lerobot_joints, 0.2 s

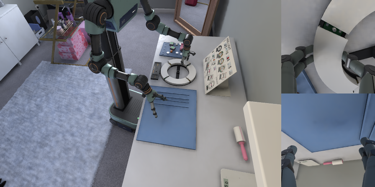R joints -13 10 101 9 -54 -88, 470 -290 137, 55 0 -83, 0 100 0, 126, tips 0 -75 146, 12 74 147, -12 74 147. L joints 10 10 65 10 -76 78, 444 325 37, -3 1 -100, -13 -99 -1, 51, tips 0 34 145, 12 -33 146, -12 -34 146. Torso joints 880. Base. Camera 736 -923 1121, -35 54 -77, 89 46 -8
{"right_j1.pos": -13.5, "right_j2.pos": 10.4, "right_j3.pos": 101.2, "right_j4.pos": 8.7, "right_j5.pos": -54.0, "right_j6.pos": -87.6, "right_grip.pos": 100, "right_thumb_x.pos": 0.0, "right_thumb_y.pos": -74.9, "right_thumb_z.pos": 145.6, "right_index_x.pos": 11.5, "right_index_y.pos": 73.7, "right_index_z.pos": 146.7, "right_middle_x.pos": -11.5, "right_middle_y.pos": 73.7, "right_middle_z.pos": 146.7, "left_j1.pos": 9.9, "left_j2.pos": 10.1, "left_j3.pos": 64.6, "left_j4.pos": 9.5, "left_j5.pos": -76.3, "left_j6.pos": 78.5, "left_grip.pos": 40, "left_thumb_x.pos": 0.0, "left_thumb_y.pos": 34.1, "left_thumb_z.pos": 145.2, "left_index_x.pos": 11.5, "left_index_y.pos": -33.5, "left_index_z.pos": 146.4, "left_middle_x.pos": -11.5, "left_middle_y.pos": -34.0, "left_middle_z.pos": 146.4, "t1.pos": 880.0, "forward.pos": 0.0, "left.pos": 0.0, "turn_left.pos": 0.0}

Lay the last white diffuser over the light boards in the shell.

{"right_j1.pos": -13.5, "right_j2.pos": 10.4, "right_j3.pos": 101.2, "right_j4.pos": 8.7, "right_j5.pos": -54.0, "right_j6.pos": -87.6, "right_grip.pos": 100, "right_thumb_x.pos": 0.0, "right_thumb_y.pos": -74.9, "right_thumb_z.pos": 145.6, "right_index_x.pos": 11.5, "right_index_y.pos": 73.6, "right_index_z.pos": 146.8, "right_middle_x.pos": -11.5, "right_middle_y.pos": 73.6, "right_middle_z.pos": 146.8, "left_j1.pos": 10.4, "left_j2.pos": 9.9, "left_j3.pos": 62.8, "left_j4.pos": 9.4, "left_j5.pos": -75.1, "left_j6.pos": 78.2, "left_grip.pos": 28, "left_thumb_x.pos": 0.0, "left_thumb_y.pos": 13.6, "left_thumb_z.pos": 139.4, "left_index_x.pos": 11.5, "left_index_y.pos": -16.9, "left_index_z.pos": 142.6, "left_middle_x.pos": -11.5, "left_middle_y.pos": -17.4, "left_middle_z.pos": 142.6, "t1.pos": 880.0, "forward.pos": 0.0, "left.pos": 0.0, "turn_left.pos": 0.0}
